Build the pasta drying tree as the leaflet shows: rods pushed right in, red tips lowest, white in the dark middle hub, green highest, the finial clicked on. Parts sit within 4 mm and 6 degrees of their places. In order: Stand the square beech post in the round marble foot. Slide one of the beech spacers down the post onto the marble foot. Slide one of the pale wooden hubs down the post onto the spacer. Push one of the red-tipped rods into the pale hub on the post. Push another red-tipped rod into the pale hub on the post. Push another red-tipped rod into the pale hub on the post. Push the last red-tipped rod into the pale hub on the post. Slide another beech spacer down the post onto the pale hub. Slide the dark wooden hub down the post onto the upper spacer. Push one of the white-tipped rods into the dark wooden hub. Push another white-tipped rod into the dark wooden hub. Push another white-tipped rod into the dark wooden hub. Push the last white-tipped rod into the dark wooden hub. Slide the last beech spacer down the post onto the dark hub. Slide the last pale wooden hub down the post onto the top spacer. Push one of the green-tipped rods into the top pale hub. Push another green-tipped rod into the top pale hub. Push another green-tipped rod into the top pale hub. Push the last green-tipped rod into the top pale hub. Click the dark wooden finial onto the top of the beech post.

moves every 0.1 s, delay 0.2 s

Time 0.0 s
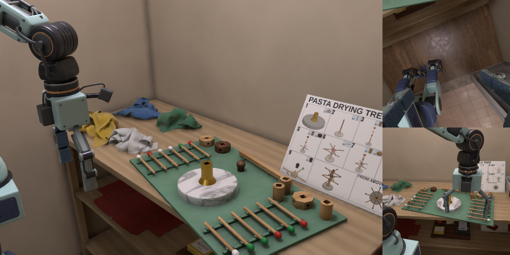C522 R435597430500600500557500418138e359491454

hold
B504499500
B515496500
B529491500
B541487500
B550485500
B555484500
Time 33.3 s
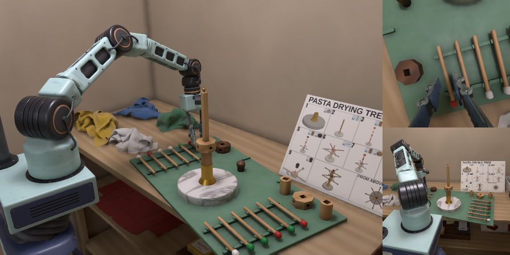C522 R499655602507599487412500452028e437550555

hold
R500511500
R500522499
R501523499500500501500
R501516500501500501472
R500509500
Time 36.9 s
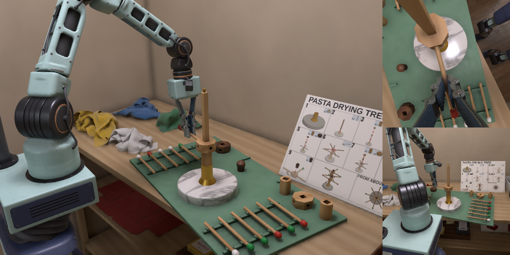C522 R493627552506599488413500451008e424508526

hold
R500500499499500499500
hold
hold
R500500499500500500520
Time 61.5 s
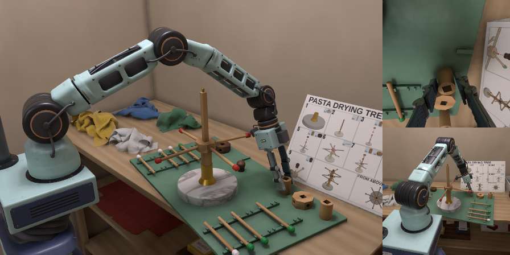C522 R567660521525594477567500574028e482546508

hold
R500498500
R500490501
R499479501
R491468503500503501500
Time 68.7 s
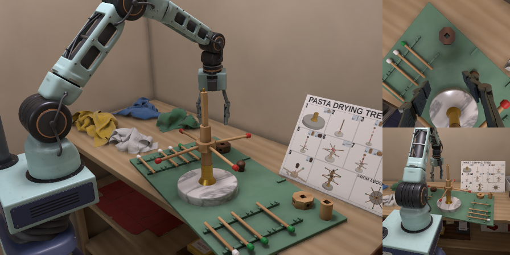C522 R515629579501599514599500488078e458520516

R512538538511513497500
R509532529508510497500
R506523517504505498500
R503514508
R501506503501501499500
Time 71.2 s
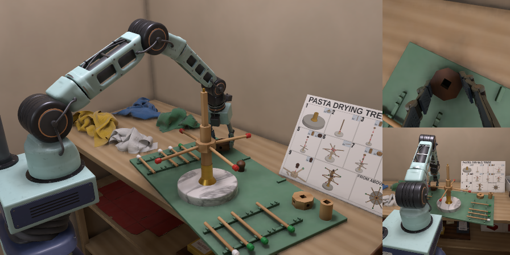C522 R523658603512594532594500466059e466539528

R491454469e484457474
R490450467e480458472
R489449468500499501500e478461470
R488449468
R487449469499499501500
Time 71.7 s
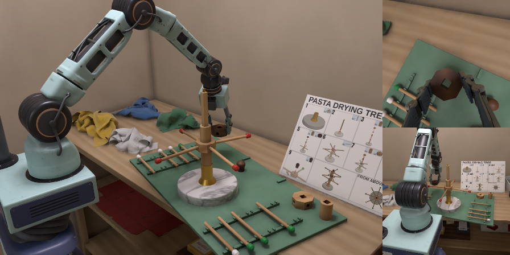C522 R518635587512594533594499466059e457517513

R488448469499498501500
R488449469
R489449468
R489449467499499501500
R490450465499498501500
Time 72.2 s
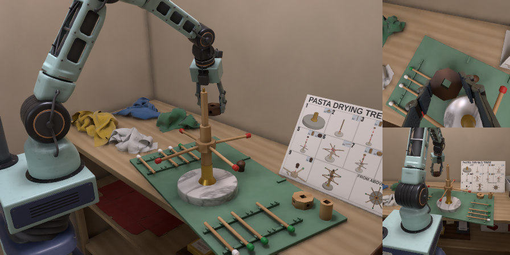C522 R512607570511594533595500468059e441501497

R492451463
R493453460500498501500
R494456458
R496461457499498501500
R498468458
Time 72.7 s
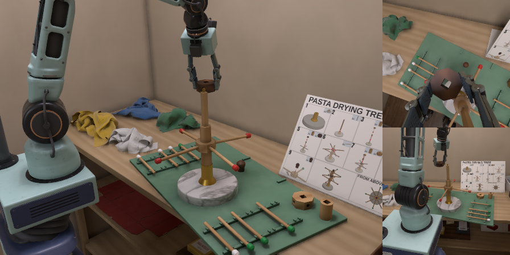C522 R507581550510594533596500470059e424493485

R500483468
R502495479500499500500
R502500491
R501500497
hold
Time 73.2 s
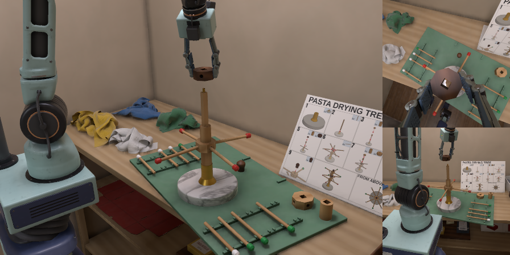C522 R506570533509594533596500472059e417492481

hold
R498506494
R497512489499500500500
R498514491
R499515496
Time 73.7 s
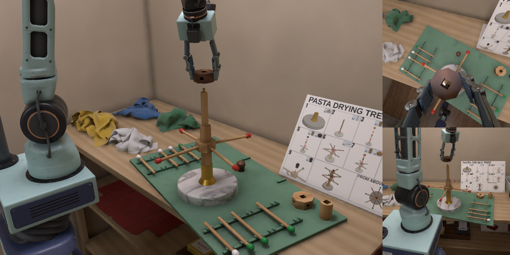C522 R505573530509594533596500472059e417492480

R500516499
R500514499
R500511500
R500510500
R500506500
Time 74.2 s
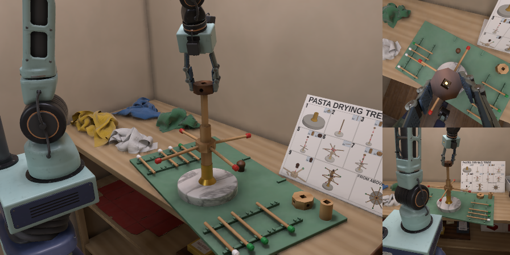C522 R505580529509594532596500472059e418492481

hold
hold
hold
R500511500
R500524500
R500535500
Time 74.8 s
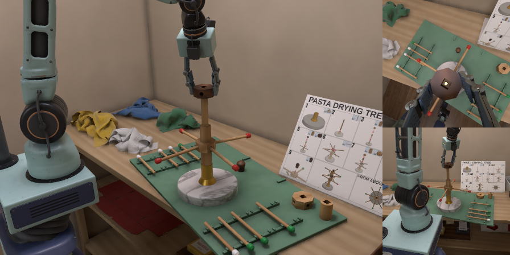C522 R505584529509594532596500472059e419492481

R500541500
R500539500
R500532499
R500520499
R500512500
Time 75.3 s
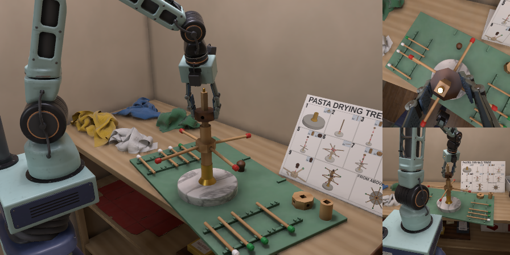C522 R505604529509594532596500473059e427494483

R500505500
hold
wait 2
R500502500500500500519
hold
hold
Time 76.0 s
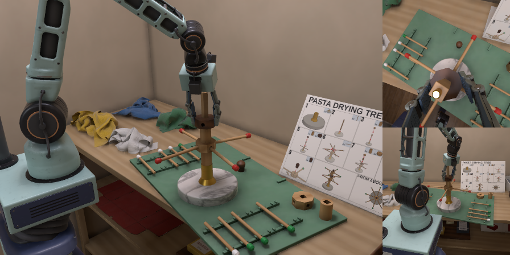C522 R505606529509594533596500472059e428494483

hold
R499499500
hold
R499493498
R499482494
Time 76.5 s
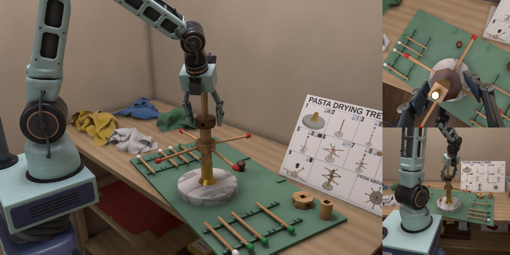C522 R505607529509594533596500472078e428494483

R497476491499503501500
R495479491497509501500
R491486494494517503500
R485492498491526506500
R479496503490532509500
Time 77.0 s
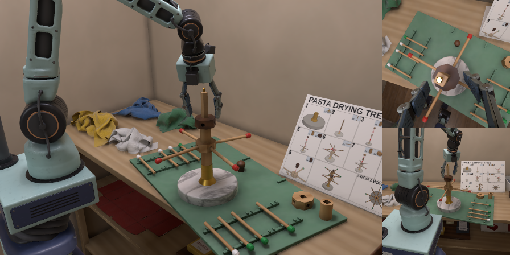C522 R503598526511595529593500463078e420492481

R476500509490534510500
R474504515491535511500
R472507522493537512500
R472510529496538510460
R474514535498537508460
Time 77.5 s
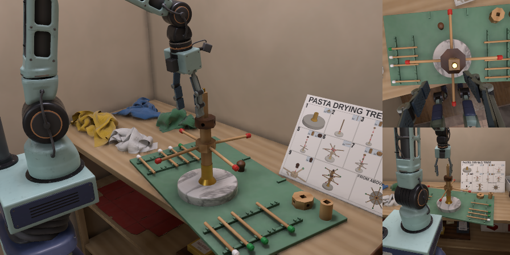C522 R491597530504600506554503416078e420492485

R476521542499538505460
R481528547500538502462
R485534550500536499500
R489539551499533497500
R494542549499530496500
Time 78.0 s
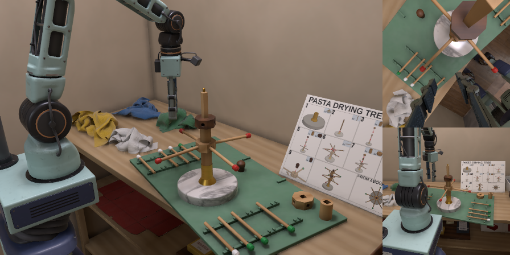C522 R478608552497600502485502401032e428496498

R498546548498529495500
R502548545497527494500
R504550543496525494500
R505550538497524495500
R506550532497524496500
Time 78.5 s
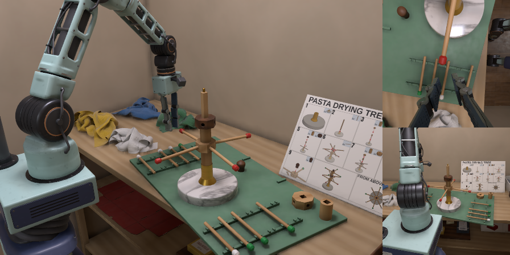C522 R476633578505600495435499424028e436512526

R506542523498521497500
R504531513500514498500
R503517504501507499500
hold
R501501500
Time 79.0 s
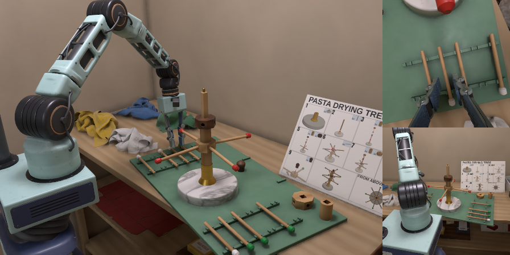C522 R478655591506599487413499451028e438530543

hold
hold
R501511499
R501521499501501499500
R500522500
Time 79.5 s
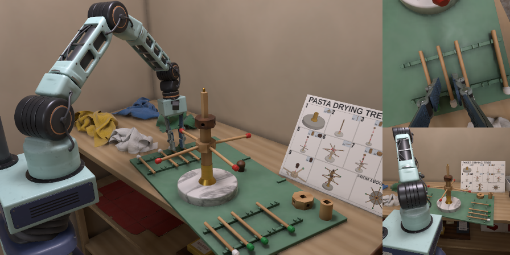C522 R479656591507599488413500452028e438531544

R499517500500500500472
R500509500
hold
hold
hold
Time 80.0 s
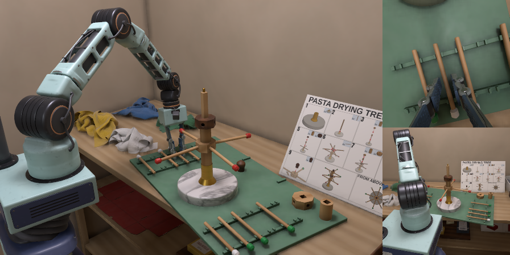C522 R479665591507599488412500452014e439535546

hold
R501498500
R502489500
R505477499
R515465495
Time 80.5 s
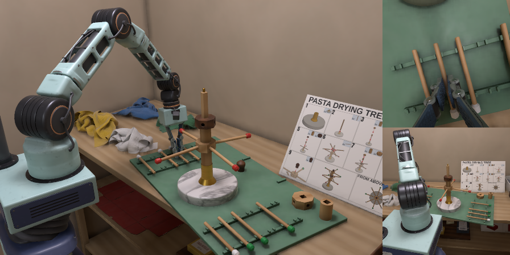C522 R479664591507599488412500452008e439534546

R526455490500502500500
R532450485500511501500e510480478
R532448481499521501500e510483479
R531449477499525500500
R531448474499527500500
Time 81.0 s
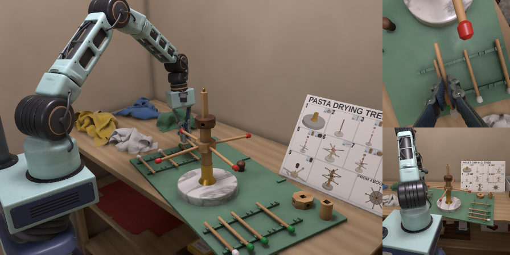C522 R491642586505599488407500462008e442523536

R531451471499525501500
R533452470499524501500
R531457470500523500500
R527464471500521500500
R517481479499514500500
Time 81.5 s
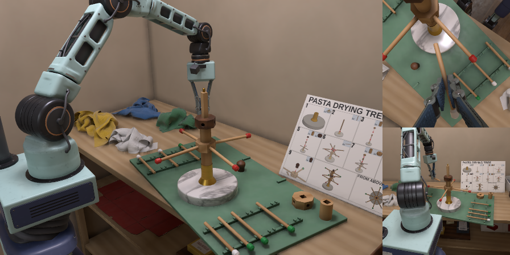C522 R508614571498599486400500509008e445517526

R509496487499507500500
R503502495499503500500
R501501498
hold
hold
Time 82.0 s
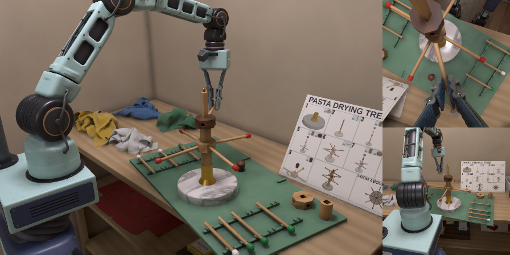C522 R514607562496599486404500528008e447516523

R498500494
R497500487500499500500
R497499486
R497500489
R497501490
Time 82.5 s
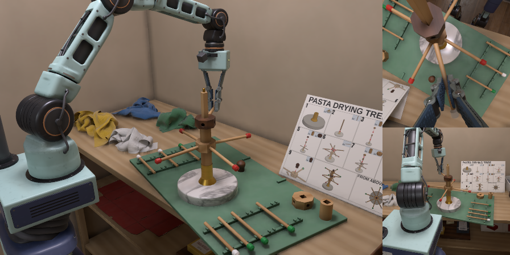C522 R514607559496599486404500527008e446514521

R498500490
R498499489
R497500490
R498501494
hold
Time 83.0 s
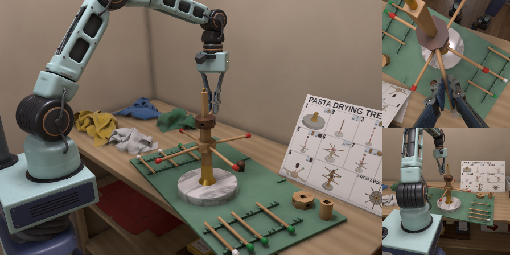C522 R512607553496599486404500527008e444511518

hold
hold
R500500500500500500520
hold
hold
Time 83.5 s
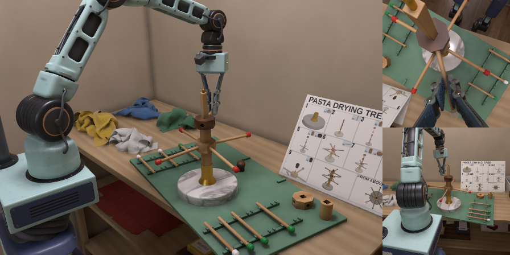C522 R512607552496599486404500527008e444511518

hold
hold
hold
R500498500
R500489501500499500500
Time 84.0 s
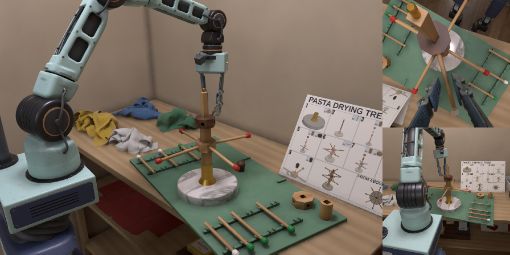C522 R512607552496599486404500527028e444511518

R499480504500498500500
R489482514500493500500
R478490525500487500500
R465503534500482500500
R457516538500479500500
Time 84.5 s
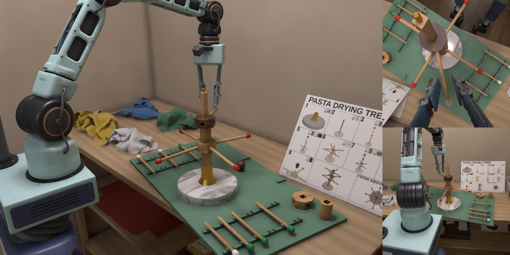C522 R507600558497599486401500517028e440509518

R455529536500479500500
R459538531500481500500
R463547525501483500500
R466552521501484500500
R470554517500486500500e500514518
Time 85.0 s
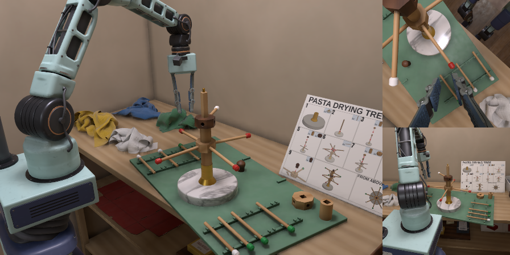C522 R485617576503599486402500480028e432510525

R473556516500488500500
R475558514501488501500
R479554512501489500500
R487542508501492500500
R494527504501495500500
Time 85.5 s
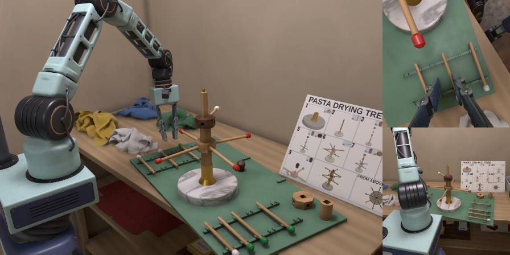C522 R470648584506599486410500457028e433520538

R498513501501497500500
hold
hold
hold
R500511500
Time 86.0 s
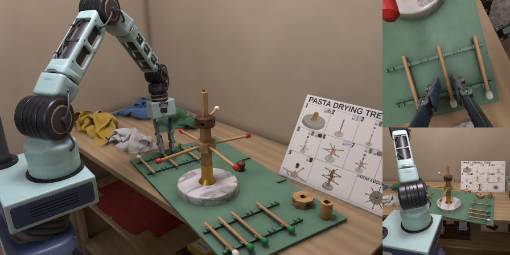C522 R469655585507599487412500452028e433524541

R499522500
R500524500
R500517500501499500472
R500509500
R500502500500500500500
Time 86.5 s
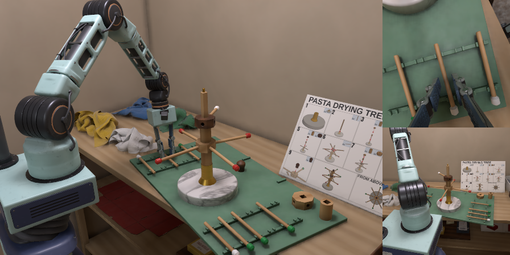C522 R469664585507599488413500451027e435529544

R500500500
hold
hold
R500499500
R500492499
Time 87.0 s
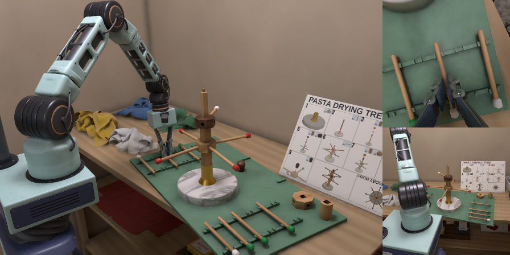C522 R469665585507599488413500451008e435529544

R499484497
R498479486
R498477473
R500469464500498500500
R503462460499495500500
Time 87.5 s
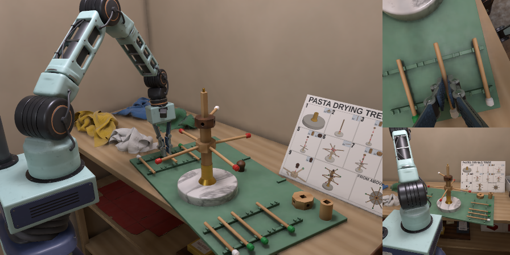C522 R468656579507599488413500451009e433521538

R505457460499488501500
R506455462499480501500
R506453464498476500500
R505451466498475500500
R505451467499475500500
